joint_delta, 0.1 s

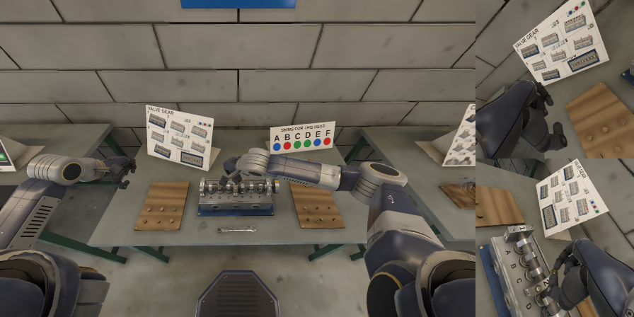R joints 25 69 -94 97 44 -60 43, 480 24 190, 0 0 -100, 80 60 0, 2, tips 18 35 106, 18 58 108, 7 45 63, -10 43 56, -22 41 51. L joints 93 63 -82 106 60 -68 9, 447 403 243, 0 0 -100, -100 -1 0, 20, tips 17 -22 106, 17 -72 108, 6 -43 74, -10 -40 66, -22 -39 60. Torso joints 684. Base. Head 0 49. Camera 112 1 743, 66 0 -75, 0 -100 0

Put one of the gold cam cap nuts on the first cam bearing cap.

R399498520459473474556498t501506498i501494497m500500500r500500500l501499501 L500500500500501500499501t500500500i500499500m500500500r500500500l500500500 B500500500
